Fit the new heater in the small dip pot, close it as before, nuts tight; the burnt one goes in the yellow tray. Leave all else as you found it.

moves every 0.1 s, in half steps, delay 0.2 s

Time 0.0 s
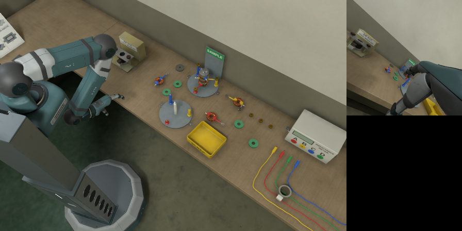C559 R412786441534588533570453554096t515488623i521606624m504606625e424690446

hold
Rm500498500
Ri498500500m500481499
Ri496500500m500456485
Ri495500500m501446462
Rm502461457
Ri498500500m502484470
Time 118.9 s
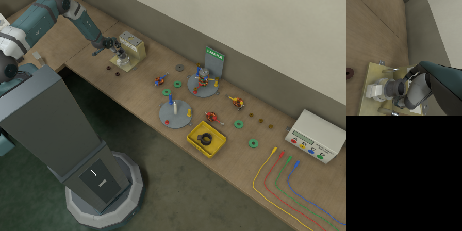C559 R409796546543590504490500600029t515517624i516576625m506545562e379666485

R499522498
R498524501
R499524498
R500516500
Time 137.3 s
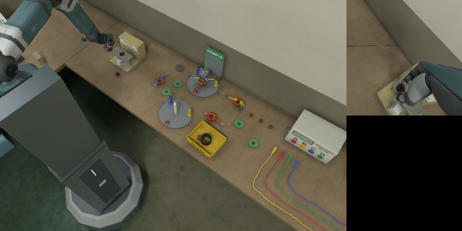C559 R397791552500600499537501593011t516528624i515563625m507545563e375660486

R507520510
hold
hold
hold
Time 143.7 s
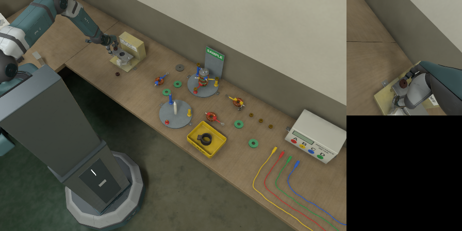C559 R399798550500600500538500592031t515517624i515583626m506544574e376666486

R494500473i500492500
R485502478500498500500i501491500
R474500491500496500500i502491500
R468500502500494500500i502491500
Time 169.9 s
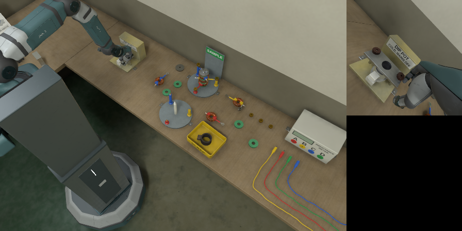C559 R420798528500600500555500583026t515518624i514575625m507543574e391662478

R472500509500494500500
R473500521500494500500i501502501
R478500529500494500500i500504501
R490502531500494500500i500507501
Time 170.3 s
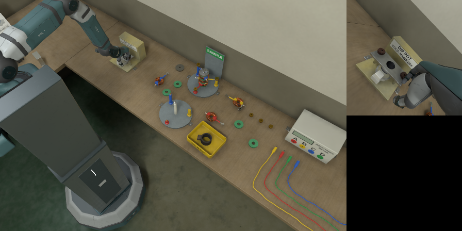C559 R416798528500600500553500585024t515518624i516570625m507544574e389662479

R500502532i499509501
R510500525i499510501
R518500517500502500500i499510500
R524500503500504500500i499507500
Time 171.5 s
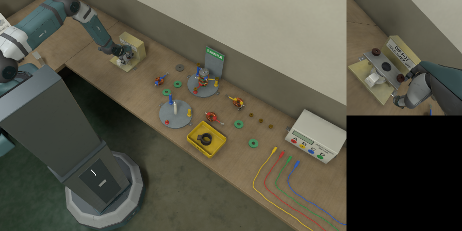C559 R420798529500600500556500583028t515518624i514578625m507543574e391663478

Ri502496500
R497500499
R491500497500498500500
R482500495
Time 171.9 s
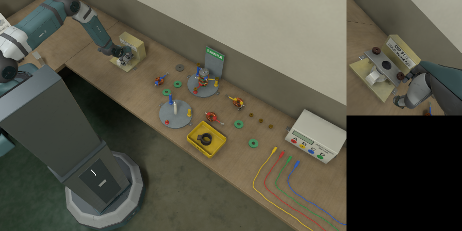C559 R420798528500600500556500583026t515518624i515574625m507544574e391662478

R476500500500496500500
R472500509500494500500i501500500
R473500521500492500500i501502501
R477500530500492500500i501505501
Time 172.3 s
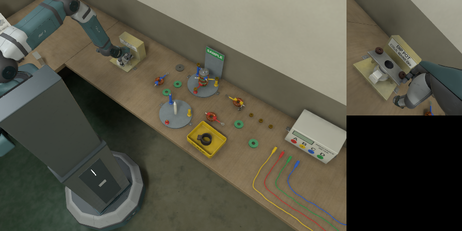C559 R417798527500600500555500584025t515518624i515571625m507543574e390662479

R489502534i500508501
R500502532500496500500i500509501
R510500525i499510501
R518500517500502500500i499509501
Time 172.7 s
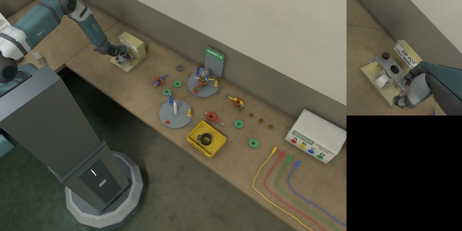C559 R413798532500600500551500586024t515518624i516570625m507544574e387663481

R525498505500504500500i499507500
R526500492500506500500i499503500
R524500482500506500500i499500500
R519500475500506500500i499497500
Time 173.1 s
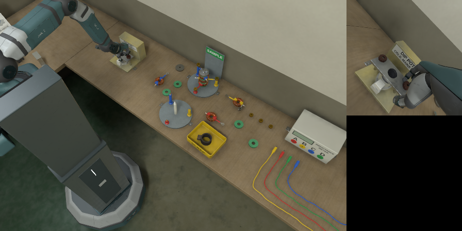C559 R417798535500600500552500585029t515518624i516581626m507544574e388664480

R510498472i499494500
R506498477500504500500t500504500i500502499
R521500503
R541500533500502500500t500504500
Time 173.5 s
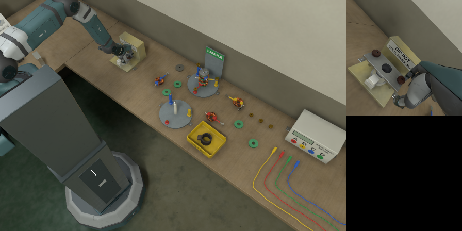C559 R420798530500600500555500584030t515518624i514583626m507544574e391663478

R537500545t501500500i500497500
R516500542500498500500t501503499i501492500m500500498
R489500534500494500500t500501500i500489500m499500500
R475496534502492499500t500501500i501499500
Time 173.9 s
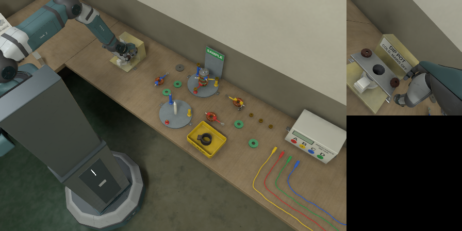C559 R426798536500600499556501583026t515522624i515582625m507544574e391667478

R465498531500492500500t500507499i500497499m500500499
R460500527500492500500t505515498i501493499m501500497
R462498511500494500500t506519497i501491499
R467498493502496499500t504518497i501492499m500500497
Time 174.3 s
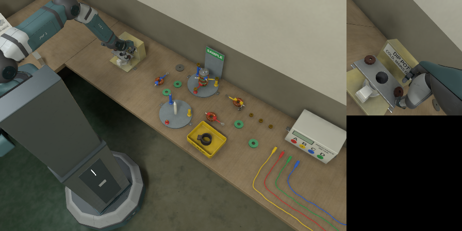C559 R421798541500600499552501586026t511518624i515573625m506544573e388667480

R479500476t501508498i500493499m500500497
R492500467500502500500t499489502i499505501m500500502
R509500467498506501500t499487503m500499504
R526500471500508500500
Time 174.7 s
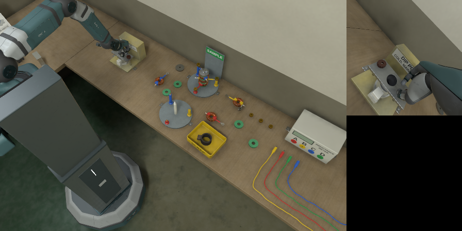C559 R415798539500600500550500587002t516536622i516563624m507543569e387665481

R537500475500508500500i499502501m500501502
R543500474498508501500
R542500487498508501500i499492500
R534500504i500493499
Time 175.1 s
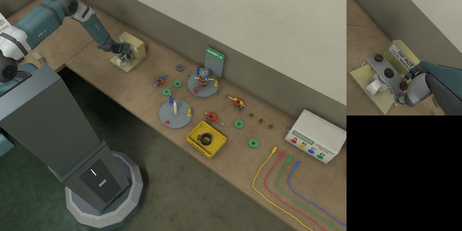C559 R422798533500600500555500584021t515524625i515575626m507544574e390664479

R521500510i500498500
hold
Ri500501500
hold
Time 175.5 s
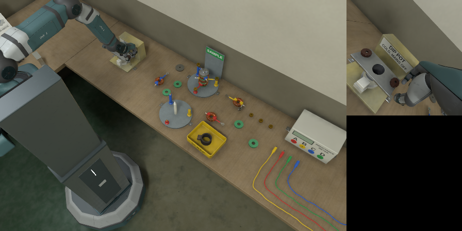C559 R426798534500600499556501583019t515523625i515570626m507544574e392666478

R501500502
R501500516
R500500529500498500500
R488500532500494500500
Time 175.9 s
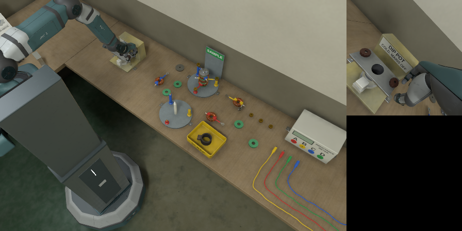C559 R426798534500600499556500583019t515523625i515570625m507544574e392666478

R474500529502492499500
R462498526502492499500
R458498523500492500500t506503500
R460500512500494500500t508507500
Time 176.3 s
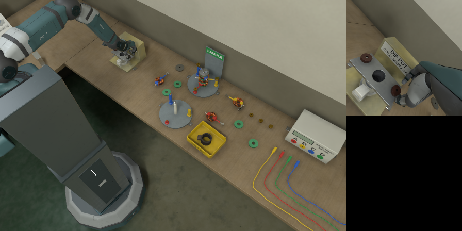C559 R422798540500600500552500585025t509517625i515570625m507544574e389668480

R467500493t506508499
R479500473t501502500
R494498466500502500500t499500500
R511500466500506500500t498499500
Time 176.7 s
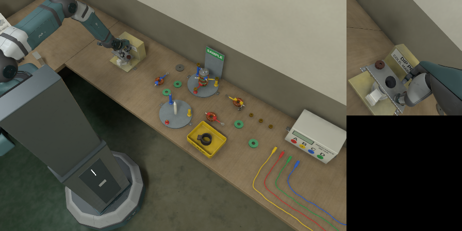C559 R416798541500600500550500587018t517524624i515570625m507544574e386665481

R526500471500508500500
R535500474500508500500
R541502475500508500500i499495499
R542500487498508501500i499491499
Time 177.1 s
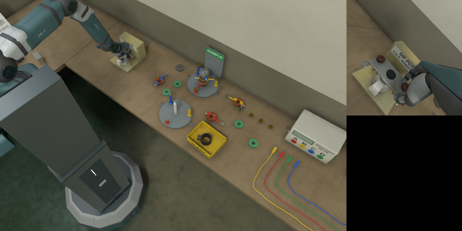C559 R419798535500600500553500585022t515524624i516577626m507544574e389664479

R536500507i500492499
R524500525i500498500
R508500533500498500500i500501500
R488498532502494499500
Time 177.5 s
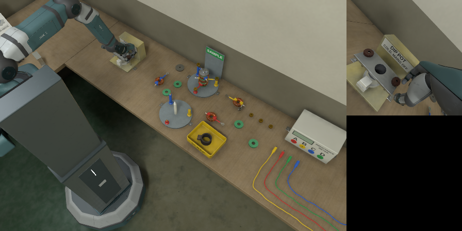C559 R426798534500600499556500583018t515524624i515568625m507544574e392666478

R473498528502492499500
R463500525500492500500
R458500523500492500500t506503500
R460500512t509507500
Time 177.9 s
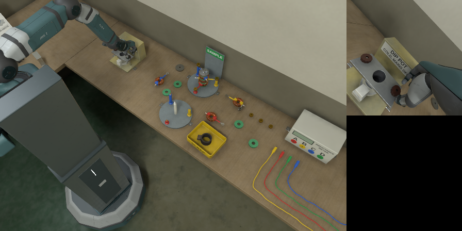C559 R423798540500600500553500585023t509519624i515570625m507544574e389667480

R465500495500496500500t506508499
R479500473500500500500t501502500
R494498466t499500500
R511500466500506500500t498499500
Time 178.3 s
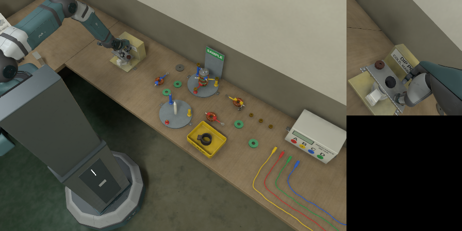C559 R416798541500600499549500587018t517524624i515570625m507544574e386665481

R526500471500508500500
R537500475500508500500
R543500474500510500500
R545500484i499492499
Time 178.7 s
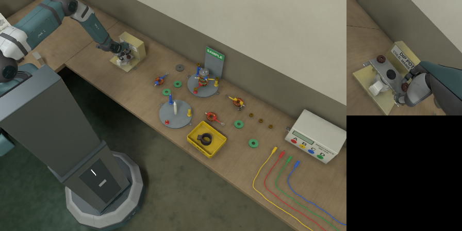C559 R418798535500600500553500585021t515524624i516576626m507544574e389664479

R536500503500506500500i500492499
R521500510i500498500
Ri500501500
hold
